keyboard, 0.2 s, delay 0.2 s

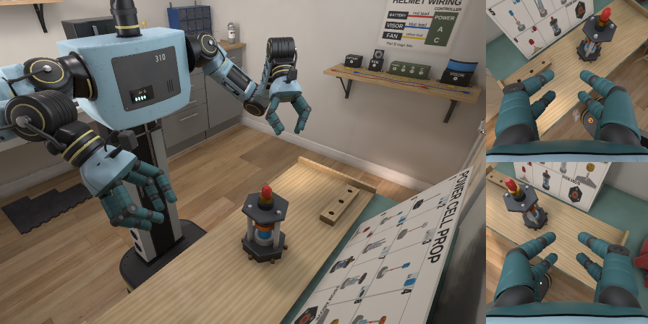R -151 325 339, 66 74 -14, -21 0 -98, 31, tips 19 -23 131, 19 23 131, -19 23 131, -19 -23 131. L 119 326 646, 8 74 -66, -99 -1 -13, 36, tips 19 26 131, 19 -26 131, -19 -26 131, -19 26 131. Base. Camera 553, -1 56 83, 100 1 0

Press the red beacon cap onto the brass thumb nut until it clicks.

esc
